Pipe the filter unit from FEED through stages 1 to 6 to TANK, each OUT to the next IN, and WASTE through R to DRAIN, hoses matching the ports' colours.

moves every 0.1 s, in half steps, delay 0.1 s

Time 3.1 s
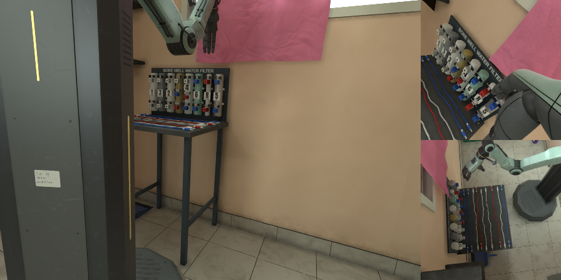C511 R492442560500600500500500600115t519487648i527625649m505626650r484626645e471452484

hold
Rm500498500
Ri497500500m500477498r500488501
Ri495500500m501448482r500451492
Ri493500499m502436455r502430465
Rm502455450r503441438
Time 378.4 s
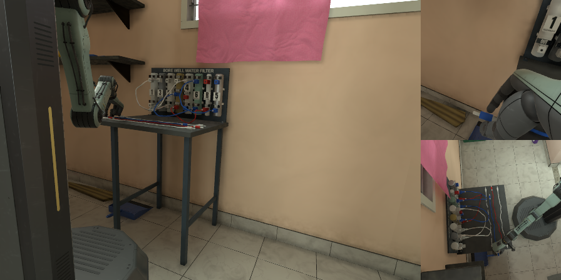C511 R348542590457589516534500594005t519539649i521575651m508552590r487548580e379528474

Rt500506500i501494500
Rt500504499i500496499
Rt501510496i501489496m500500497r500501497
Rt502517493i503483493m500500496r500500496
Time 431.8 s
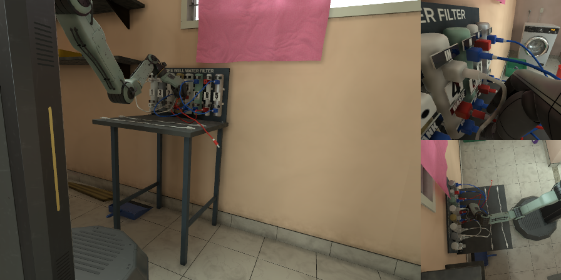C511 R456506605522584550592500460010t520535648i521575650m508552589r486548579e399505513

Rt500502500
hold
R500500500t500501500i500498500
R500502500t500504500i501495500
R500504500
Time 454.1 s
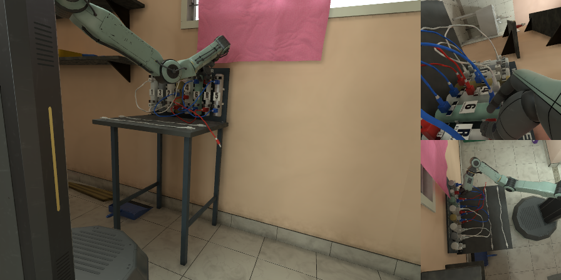C511 R490480595513575564410482540008t519537648i521576650m508553589r486548580e454480501

R493504483
R492502482
R493502488
hold
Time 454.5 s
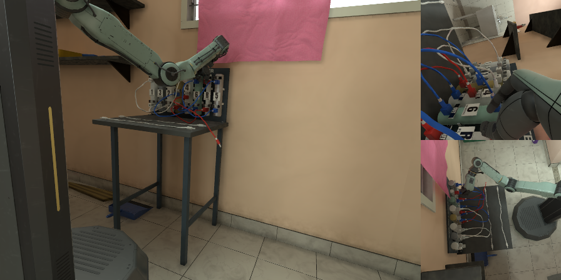C511 R488481591514575564410482540008t519537648i521576650m508553589r486548580e453484499

hold
R500498500t500499500
R500496500t500503500i500497500
Ri500496500
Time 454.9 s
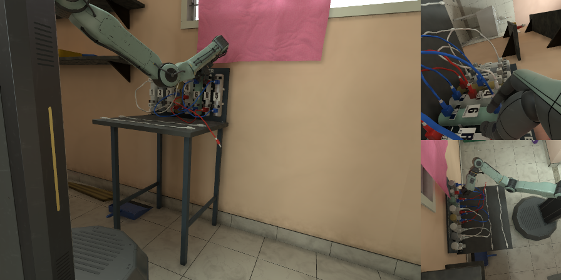C511 R488481591513575564410482540008t519537648i521576650m508553589r486548580e453484499

R499498503i500496500
Rt500503500i501495500
R501500502i501495500
R502500503t500503500i501495500
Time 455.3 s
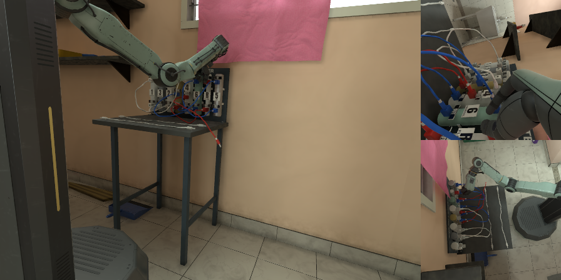C511 R488481591513575564410482539002t519541648i521570650m508553589r486548580e453483500

Rt500503500i500495500
R503500505t500503500i500495500
R505500509t500503501i500495500
R506498510t500503500
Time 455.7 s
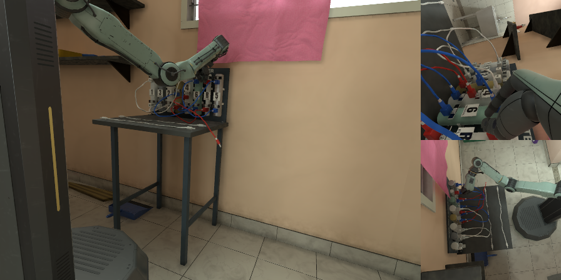C511 R489481592513575564410482539000t520544648i522565651m508553589r486548580e453482500

R506498510t500504500
R505498509t500502500i500499500
R505498509t500505499i500496499m500500498r500500498
Rm500500496r500500496
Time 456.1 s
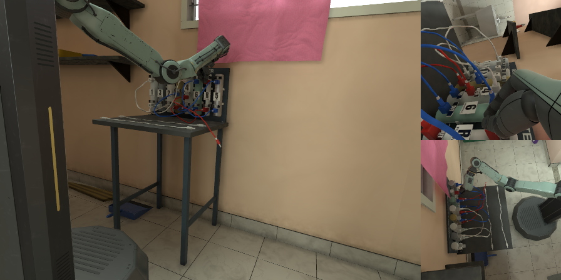C511 R490480595513575564410482539000t520546649i522562650m508553589r486548580e454480501

Ri501496499
Rm500500497r500501497
hold
Ri500497499
hold
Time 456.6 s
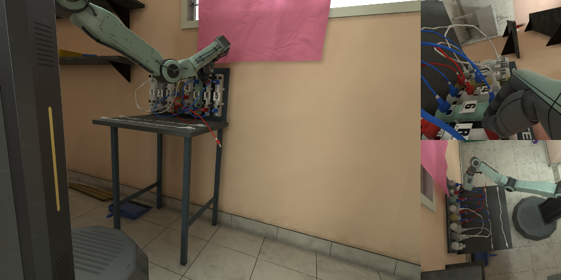C511 R490480595513575564410482540000t519546649i522561650m508553584r486550575e454480502

Rt500503498i500498499
Rt500503499
Rt500503499i500499500
Rm500500501r500499501
Ri500501500
